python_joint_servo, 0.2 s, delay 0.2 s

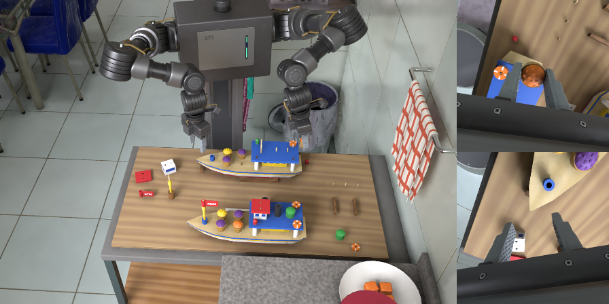R joints 113 22 -113 127 -66 9 71, 417 -155 135, 0 1 -100, 85 52 0, 55. L joints 121 17 -124 107 -72 20 79, 510 214 178, 2 21 -98, 100 -5 1, 32. Torso joints 692. Base. Camera 1683 -233 1328, -71 11 -70, 16 99 -1
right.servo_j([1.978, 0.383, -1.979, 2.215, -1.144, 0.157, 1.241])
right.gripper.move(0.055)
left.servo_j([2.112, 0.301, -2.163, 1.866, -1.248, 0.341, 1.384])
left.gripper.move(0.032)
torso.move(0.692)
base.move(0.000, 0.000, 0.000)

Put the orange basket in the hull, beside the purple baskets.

right.servo_j([1.923, 0.623, -2.070, 2.270, -1.167, 0.041, 1.237])
left.servo_j([2.154, 0.165, -2.068, 1.874, -1.241, 0.379, 1.239])
left.gripper.move(0.000)
